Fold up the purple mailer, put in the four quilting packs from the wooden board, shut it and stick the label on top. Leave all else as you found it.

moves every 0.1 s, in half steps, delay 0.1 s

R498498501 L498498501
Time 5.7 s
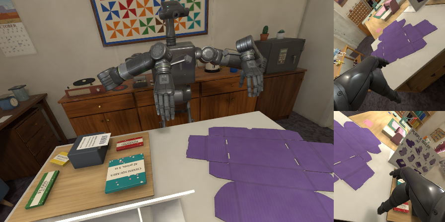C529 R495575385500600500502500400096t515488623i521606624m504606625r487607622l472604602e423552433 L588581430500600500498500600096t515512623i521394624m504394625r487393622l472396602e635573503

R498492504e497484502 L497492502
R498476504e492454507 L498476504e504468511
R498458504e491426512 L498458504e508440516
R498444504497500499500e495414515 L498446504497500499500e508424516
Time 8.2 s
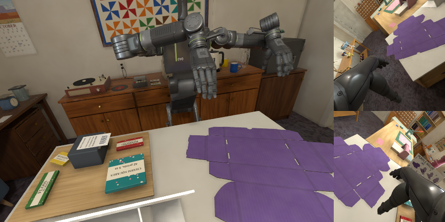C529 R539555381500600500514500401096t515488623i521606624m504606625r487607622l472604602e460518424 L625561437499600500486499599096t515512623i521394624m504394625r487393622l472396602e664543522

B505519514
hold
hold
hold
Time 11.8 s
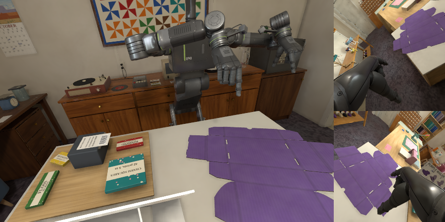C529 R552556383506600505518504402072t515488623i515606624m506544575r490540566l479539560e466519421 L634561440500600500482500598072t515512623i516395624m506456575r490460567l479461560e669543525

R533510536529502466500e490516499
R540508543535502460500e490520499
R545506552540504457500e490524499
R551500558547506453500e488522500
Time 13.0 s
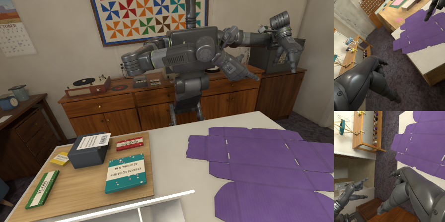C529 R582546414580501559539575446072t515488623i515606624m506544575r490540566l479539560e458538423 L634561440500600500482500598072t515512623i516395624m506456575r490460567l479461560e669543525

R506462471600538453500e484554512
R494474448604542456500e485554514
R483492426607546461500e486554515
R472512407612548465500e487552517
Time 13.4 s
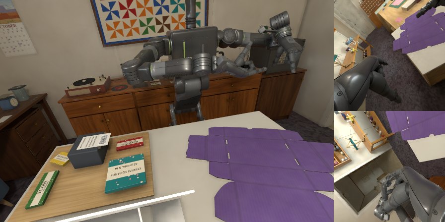C529 R583537405583446516556583491072t515488623i515606624m506544575r490540566l479539560e455548425 L634561440500600500482500598072t515512623i516395624m506456575r490460567l479461560e669543525

R461536400611550468500
R451556399612552472500
R444576403613552474500e490542518
R437588414612552477500e493540519
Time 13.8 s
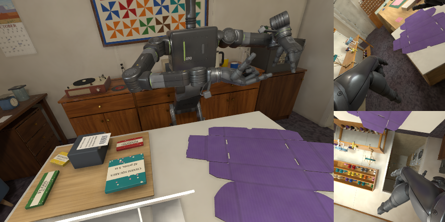C529 R575545382563447443575561526072t515488623i515606624m506544575r490540566l479539560e453557429 L634561440500600500482500598072t515512623i516395624m506456575r490460567l479461560e669543525

R433602428611550479500e494540520
R432602450607548480500e494534518
R435602469604546479500e496532516
R437596489603544480500e498530515
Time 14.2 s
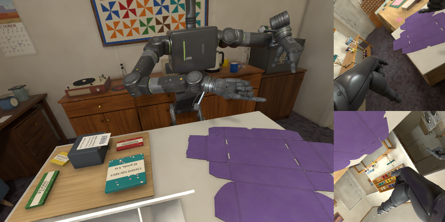C529 R560568367530502405592524530072t515488623i515606624m506544575r490540566l479539560e451565433 L634561440500600500482500598072t515512623i516395624m506456575r490460567l479461560e669543525

R443586506599542482500e499528514
R451576523595538483500e501526513
R458564535588534484500e501522513
R463552543582528485500e500520512
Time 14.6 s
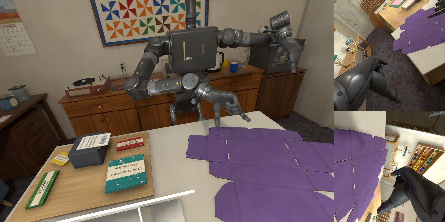C529 R549588369509561421600497509072t515488623i515606624m506544575r490540566l479539560e451570435 L634561440500600500482500598072t515512623i516395624m506456575r490460567l479461560e669543525

R470540551576524487500e500518512
R475528552568520489500e499516510
R479516550559516490500e501512509
R482510548553514491500e501512509
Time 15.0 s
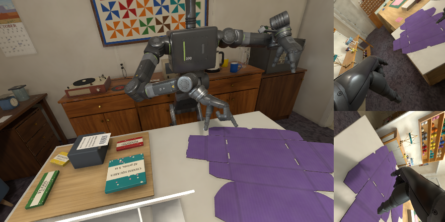C529 R543597381507592461599488489072t515488623i515606624m506544575r490540566l479539560e451573438 L634561440500600500482500598072t515512623i516395624m506456575r490460567l479461560e669543525

R484504543545510494500e501510506
R488500538537508496500e502508503
R490500530530504496500e502506503
R492496521521502497500e502504503
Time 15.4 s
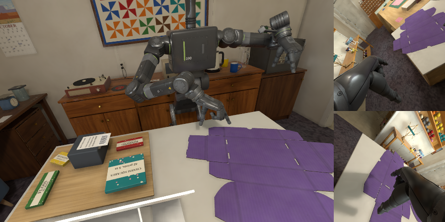C529 R541598390509599489597489478072t515488623i515606624m506544575r490540566l479539560e451575439 L634561440500600500482500598072t515512623i516395624m506456575r490460567l479461560e669543525

R494496513513502499500
R497498507
hold
hold
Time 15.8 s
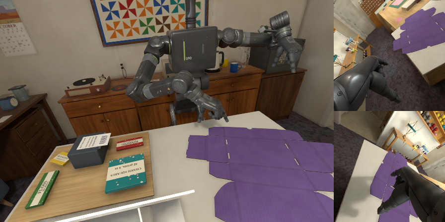C529 R540598393510599497597490476072t515488623i515606624m506544575r490540566l479539560e451575439 L634561440500600500482500598072t515512623i516395624m506456575r490460567l479461560e669542525

hold
hold
R497498502
hold
R496498500
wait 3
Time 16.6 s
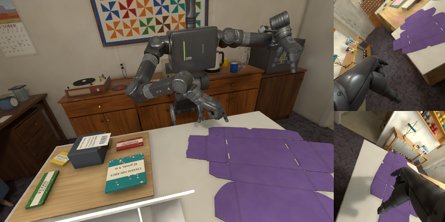C529 R540598393510599497597490476072t515488623i515606624m506544575r490540566l479539560e451575439 L634561440500600500482500598072t515512623i516395624m506456575r490460567l479461560e669542525

Rt500504501i500497501 L492510484495514496500t500496501i499509501
R498500501t500509502i500491502 L489520467490528492500t500491501i500514501
R498502501t500512501i500489501 L488528456487536489500t500488501i500515496
R498504501t500512500i500488499 L488528456487536489500t500489500i500513489
